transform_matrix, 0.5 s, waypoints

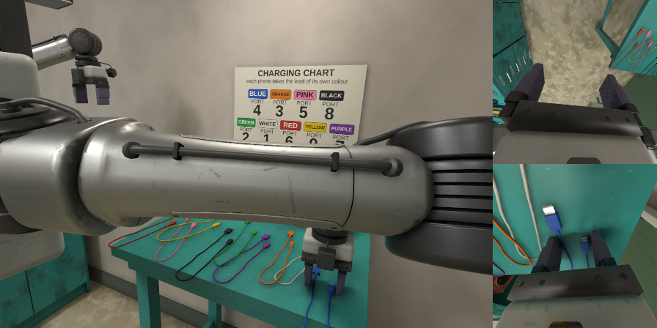R 444 -421 13, 0 0 -100, 24 -97 0, 51. L 400 366 358, 0 1 -100, 16 -99 -1, 94. Base. Camera -54 -552 383, 80 54 -24, 56 -82 3
right matrix: 0.972 0.235 -0.004 0.444 0.235 -0.972 0.000 -0.421 -0.004 -0.001 -1.000 0.013; gripper: 0.051
left matrix: 0.987 0.159 -0.001 0.400 0.159 -0.987 0.005 0.366 0.000 -0.006 -1.000 0.358; gripper: 0.094
base: 0.000 0.000 0.000

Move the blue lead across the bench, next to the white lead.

right matrix: 0.970 0.244 -0.002 0.443 0.244 -0.970 0.000 -0.422 -0.002 0.000 -1.000 0.010; gripper: 0.012
left matrix: 0.987 0.159 -0.001 0.400 0.159 -0.987 0.005 0.366 0.000 -0.005 -1.000 0.358
